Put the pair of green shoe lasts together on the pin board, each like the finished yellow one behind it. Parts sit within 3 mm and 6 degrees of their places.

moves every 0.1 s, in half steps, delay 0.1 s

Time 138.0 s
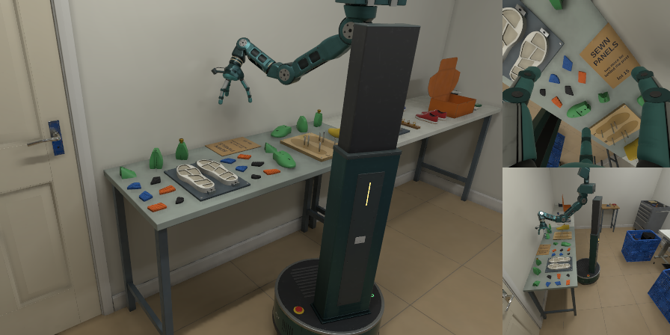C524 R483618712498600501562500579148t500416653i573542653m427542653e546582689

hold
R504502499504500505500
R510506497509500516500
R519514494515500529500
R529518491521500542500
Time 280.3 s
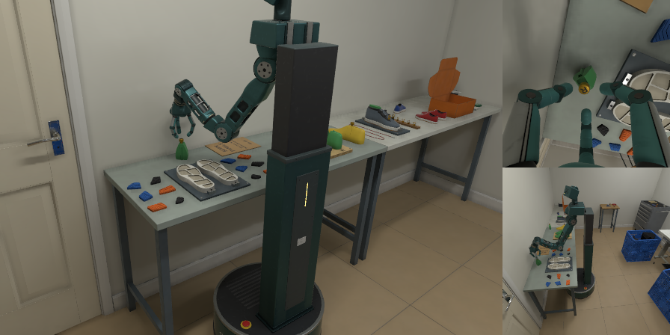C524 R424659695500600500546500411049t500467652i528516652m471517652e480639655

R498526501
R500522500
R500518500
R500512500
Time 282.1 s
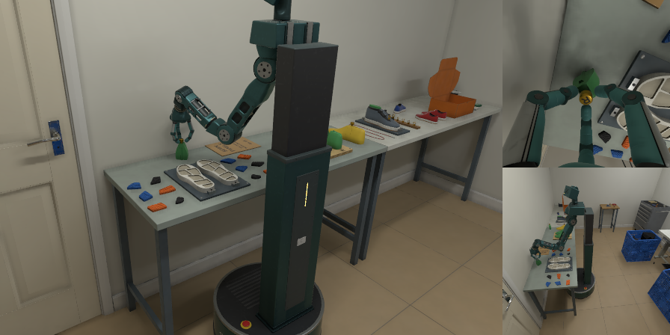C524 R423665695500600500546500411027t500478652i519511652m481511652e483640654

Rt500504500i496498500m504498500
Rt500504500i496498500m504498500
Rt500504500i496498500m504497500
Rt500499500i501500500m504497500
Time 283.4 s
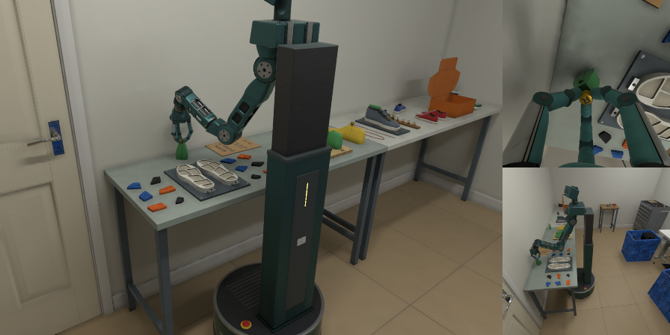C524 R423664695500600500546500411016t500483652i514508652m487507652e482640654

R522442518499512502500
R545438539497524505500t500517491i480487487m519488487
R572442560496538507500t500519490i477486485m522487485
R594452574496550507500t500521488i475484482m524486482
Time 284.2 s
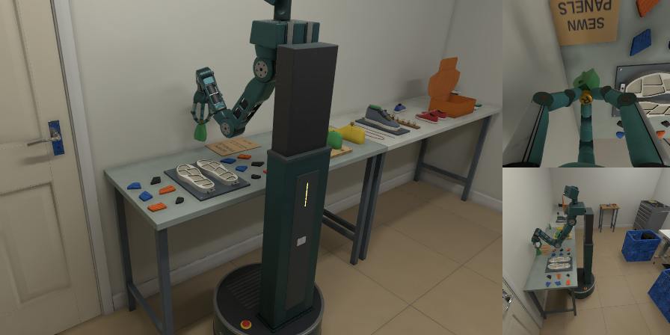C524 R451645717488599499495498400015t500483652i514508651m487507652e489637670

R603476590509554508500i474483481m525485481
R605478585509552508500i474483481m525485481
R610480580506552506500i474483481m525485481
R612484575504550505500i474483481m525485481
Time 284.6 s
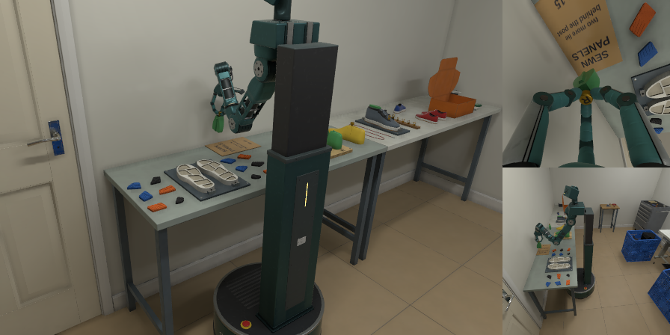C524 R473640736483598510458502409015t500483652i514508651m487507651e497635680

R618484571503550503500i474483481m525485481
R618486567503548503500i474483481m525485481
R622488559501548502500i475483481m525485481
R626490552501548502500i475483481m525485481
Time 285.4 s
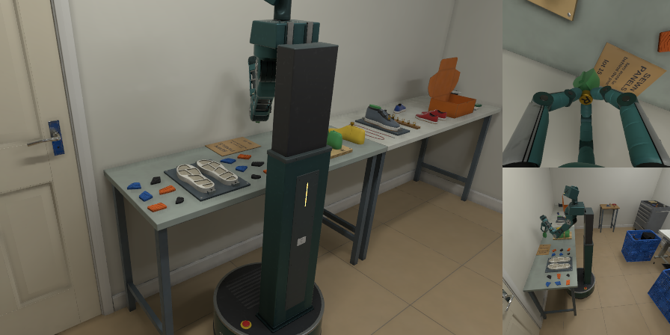C524 R525635761489598519409498459015t500483652i514508651m488507651e520625697

R634494516492544500500i475483481m525485481
R636494507492544500500i475483481m525485481
R635494497489542499500i475482481m525484481
R637494490489542499500t500522487i475482481m525484481
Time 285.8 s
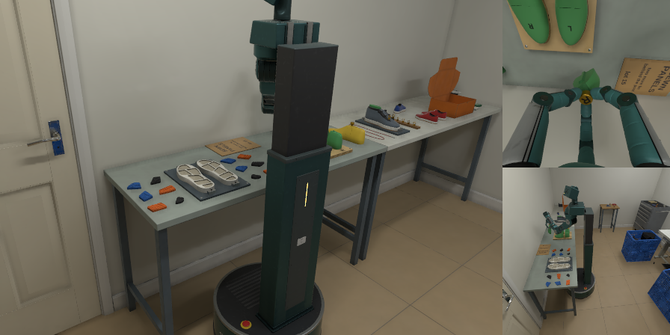C524 R554635764494599515401496489015t500483652i514508651m488507651e534617703

R637496482487540500500i475482481m525484481
R634496474487540500500i475482481m525484481
R634496468489536499500i475482482m525484482
R629496465491532497500i475482482m525484482
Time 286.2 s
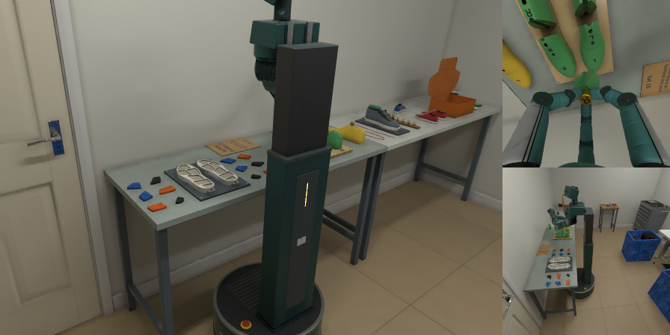C524 R583634759497600507402496519015t500483651i514508651m487507651e550607705

R616498463491528497500i475482482m525484482
R600502464493522496500i475482481m525484481
R573516472494516495500i475482481m525484481
R544524480497510497500i475482481m525484481
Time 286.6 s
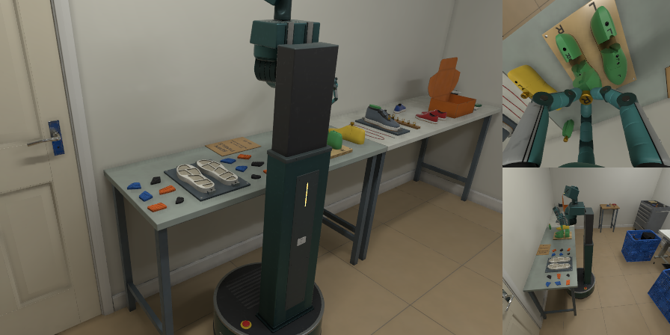C524 R607635752499600501407499537015t500483651i514508651m487507651e561600703

R518518490i475482481m525484481
R504506499i475482481m525484481
R498500501i475482481m525484481
Ri475482481m525484481
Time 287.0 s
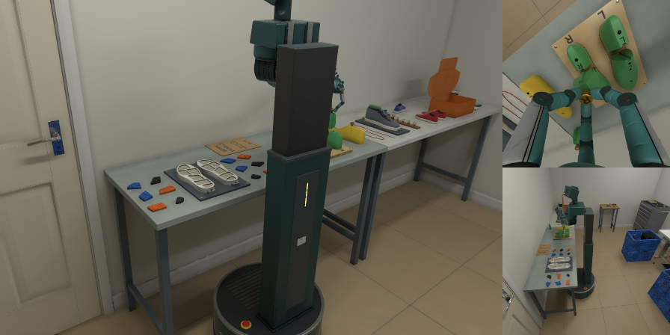C524 R611638750500600500408500540015t500483651i514508651m487507651e562600703

Ri475481481m525484481
R498504501i475481481m525484481
R498508499i475481481m525484481
R498510499498500499500i476481481m524484482
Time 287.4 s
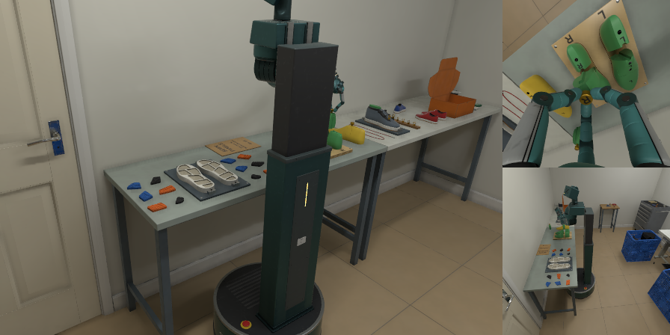C524 R611639750500600500408500540015t500483651i514508651m487507651e562600702

R500510500i476481481m524484482
R500510500500500500500i476481481m524484482
R500510500i476481481m524484481
R500510500i476481481m524484482
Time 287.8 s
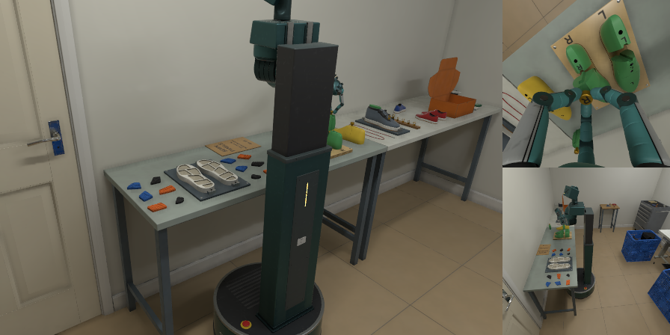C524 R611641750501600500408501540015t500484651i514508651m487507651e562601702

R500510500i476481481m524484482
R498510499i476481481m524484482
R498510499i476481481m524484482
R500510500i476481481m524484482
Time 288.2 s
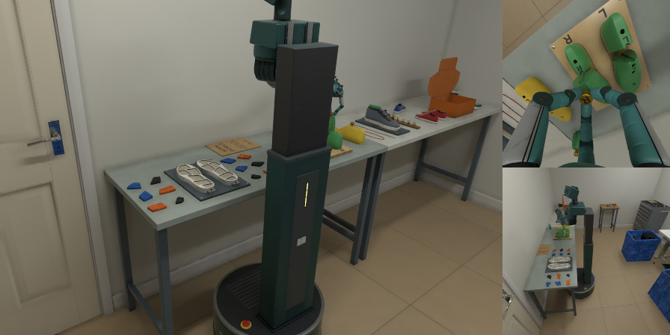C524 R611643750501600500408501540015t500483651i514508651m487507651e561602702

R500512500i476481481m524484482
R500512500i476481481m524484482
R500510500i476481481m524484482
R500510500i476481481m524484482
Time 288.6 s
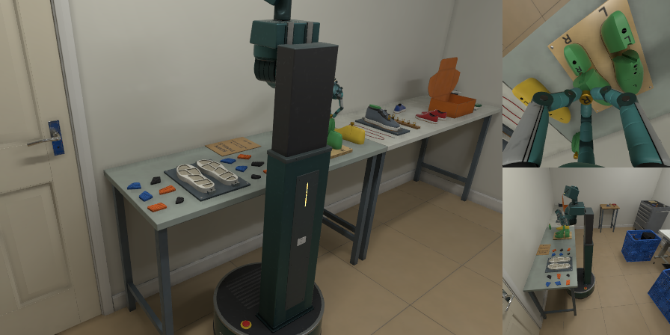C524 R611646750501600500408501540015t500483651i514508651m487507651e561603702

R499510498i476481481m524484482
R499510498i476481481m524484482
R500510500i476481481m524484482
R500510500i476480481m524484482
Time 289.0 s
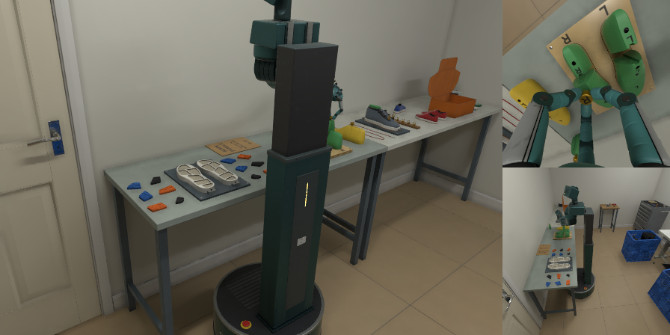C524 R611648750501600500408501540015t500483651i514508651m487507651e561604701

R500510500i476480481m524484482
R500510500i476480481m524484482
R500510500t501523487i476480481m524484482
R499510498t501523487i476480481m524484482
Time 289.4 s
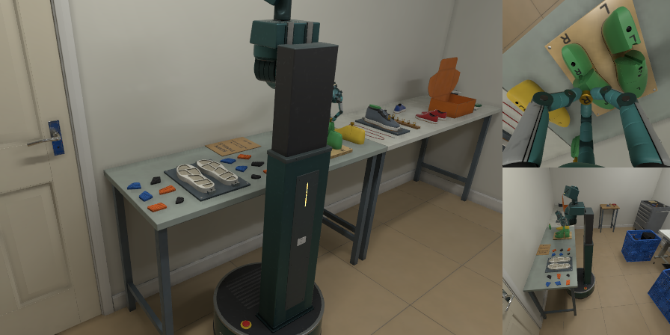C524 R611651750501600500408501540015t500484651i514508651m487507651e561604701

R498510499t501523487i476480481m524484482
R498512501t501522487i476480481m524484482
R500512500i476480481m524484483
R500510500t501523487i476480481m524484482
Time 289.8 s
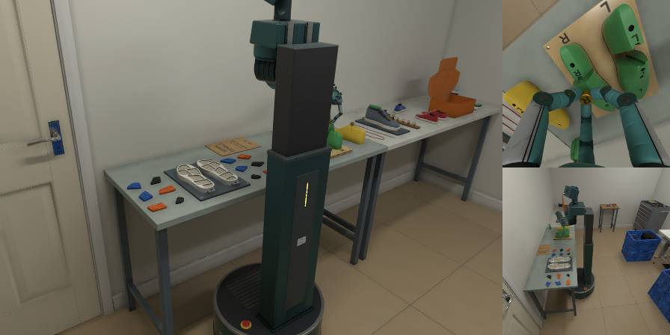C524 R611653750501600500408501540015t500484651i514508651m487507651e561605701

R500510500t501523487i476480481m523484482
R500510500t501523487i476480481m523484482
R499512498i476480481m523484483
R499512498i476480481m523484483
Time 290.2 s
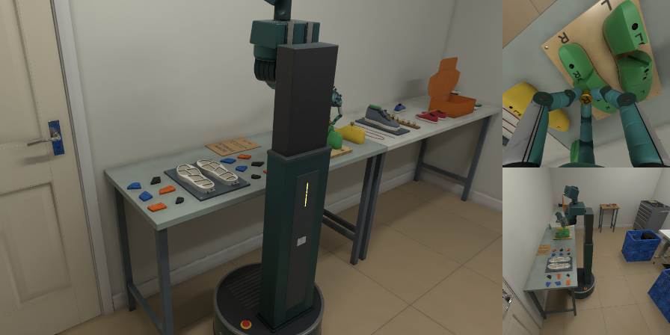C524 R611656750501600500408501540015t500484651i514508651m487507651e561605700

R499510498i476480481m523484483
R500510500i476480481m523484483
R500510500i476480481m523484483
R500510500i476480481m523484483
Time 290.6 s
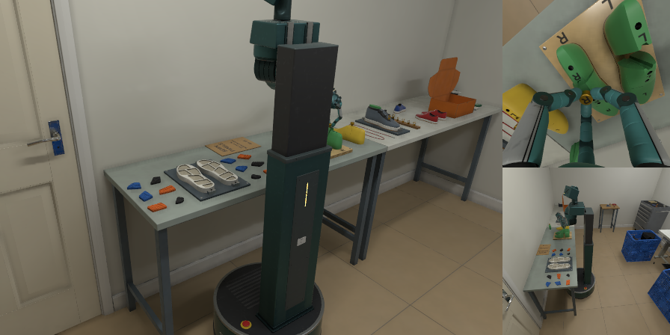C524 R611659750501600500408501540015t500484651i514508651m487507652e561606700

R500510500i476480481m523484483
R500510500i476480481m523484483
R500508500t501522487i476480481m523484483
Rt501522487i476480481m523484483
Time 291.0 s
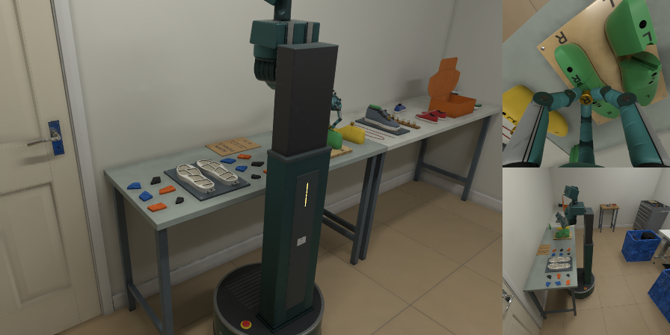C524 R611661750501600500408501540015t500484651i514508651m487507652e561606700

Rt501522488i476480481m523484483
Rt501523487i476480481m523484483
Rt501523487i476480481m523484483
Rt500512495i487489492m512491493
Rt500499500i499500500m501500500
Ri501500500m499500500
Rt500499500i501501500m499501500
Rt500499499i501501499m499501499
Rt500498499i502501499m498501499
